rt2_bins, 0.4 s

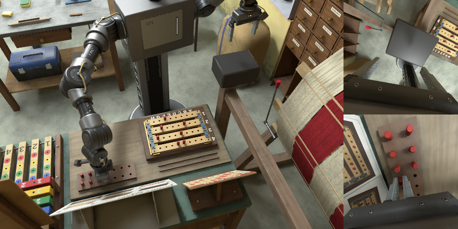R 620 -487 45, 0 0 -100, -98 18 0, 12. L 409 264 395, 0 0 -100, -2 -100 0, 110. Base. Camera 1230 -436 1129, -58 25 -78, 42 91 -2

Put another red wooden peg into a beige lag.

0 128 131 144 128 128 128 239 128 128 128 128 128 128 0 128 128 128
